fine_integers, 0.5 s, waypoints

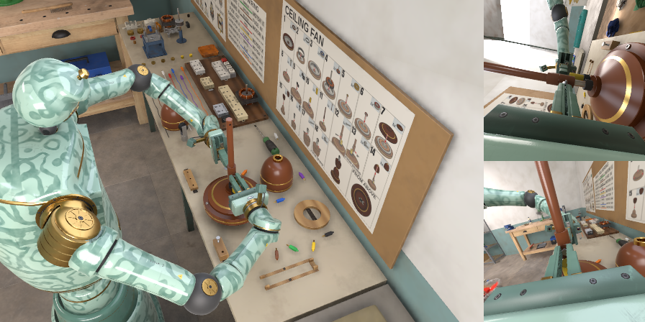R 523 -19 165, -5 100 2, 100 5 -1, 10. L 525 50 160, -1 -100 0, 5 0 -100, 2. Base. Camera 212 -854 1103, 27 67 -70, 93 -38 -1
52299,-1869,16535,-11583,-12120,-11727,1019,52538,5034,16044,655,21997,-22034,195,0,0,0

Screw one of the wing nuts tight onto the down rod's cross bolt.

52308,-1819,16485,-11608,-12135,-11709,0,52413,4960,16120,10048,14901,-15079,100,3,0,1
